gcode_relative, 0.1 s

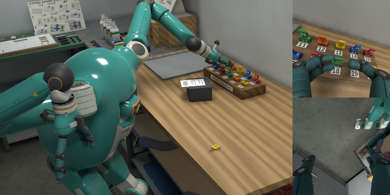R 202 -464 254, 0 0 -100, 0 100 0, 126, tips 0 -75 146, 12 74 147, -12 74 147. L 429 602 109, 62 47 -63, 73 -65 22, 30, tips 0 24 130, 12 -23 131, -12 -23 131. Base. Camera 712 -1125 818, -35 82 -45, 93 36 -8

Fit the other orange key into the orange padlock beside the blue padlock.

T2 G91 G1 X-1.6 Y8.7 Z10.5 A0.1 B0.4 C0.6 S31.6
